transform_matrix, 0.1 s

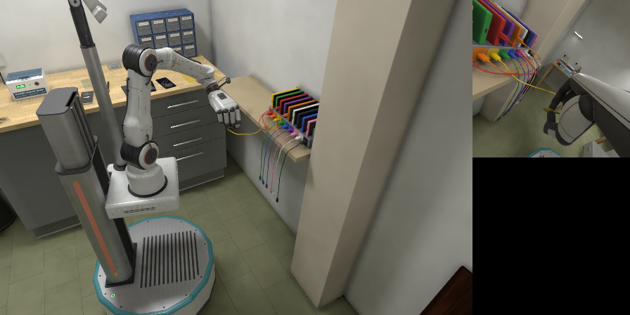R 469 179 920, 11 -25 -96, 41 -87 27, 0, tips 24 54 154, 26 76 156, 9 64 89, -14 61 80, -31 60 72. Base. Camera 271 -1059 1728, 13 78 -61, 98 -18 -1
matrix: 0.908 0.406 0.106 0.469 0.420 -0.873 -0.247 0.179 -0.008 0.269 -0.963 0.920; gripper: 0.000; thumb: 0.024 0.054 0.154; index: 0.026 0.076 0.156; middle: 0.009 0.064 0.089; ring: -0.014 0.061 0.080; little: -0.031 0.060 0.072
base: 0.000 0.000 0.000

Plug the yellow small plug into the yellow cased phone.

matrix: 0.945 0.284 0.160 0.496 0.306 -0.942 -0.137 0.193 0.112 0.178 -0.978 0.963; thumb: 0.027 0.073 0.144; index: 0.030 0.059 0.145; middle: 0.009 0.063 0.089
